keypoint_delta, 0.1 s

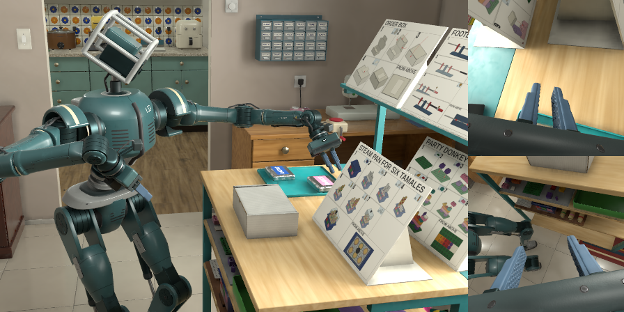R -252 550 1361, 40 74 53, 71 11 -70, 62. L 378 619 1786, 41 77 -50, -91 34 -22, 18. Base. Camera 739, 1 31 95, 100 -2 0

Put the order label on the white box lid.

R500500500 L506508528526505518549475528
